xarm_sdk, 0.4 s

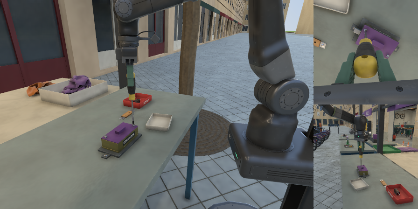R 565 33 232, 2 0 -100, -29 96 0, 31. Base. Camera 364 643 404, 16 -91 -38, -99 -17 0
arm.set_servo_cartesian([565.1, 32.6, 232.2, -179.9, 1.0, -162.9])
arm.set_gripper_position(241)
base.move(0.0, 0.0, 0.0)

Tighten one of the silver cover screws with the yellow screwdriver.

arm.set_servo_cartesian([564.2, 34.2, 232.4, -180.0, 0.9, -110.0])
arm.set_gripper_position(0)
base.move(0.0, -0.1, 0.0)
